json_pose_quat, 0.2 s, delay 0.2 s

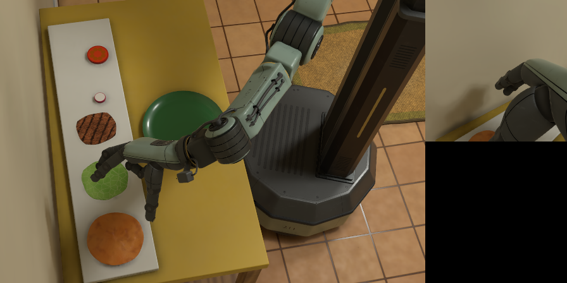R 471 695 228, 30 49 -82, 88 -47 5, 115, tips 19 -13 147, 30 125 149, 8 126 150, -13 48 80. Camera 293 1211 1423, 2 -49 -87, -98 -17 8
{"arm": {"position": [0.471, 0.695, 0.228], "rotation": [0.136, -0.813, -0.498, -0.267], "gripper": 0.115, "thumb": [0.019, -0.013, 0.147], "index": [0.030, 0.125, 0.149], "middle": [0.008, 0.126, 0.150], "ring": [-0.013, 0.048, 0.080]}}

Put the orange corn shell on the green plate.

{"arm": {"position": [0.471, 0.696, 0.187], "rotation": [0.136, -0.813, -0.499, -0.267], "thumb": [0.019, -0.013, 0.148]}}
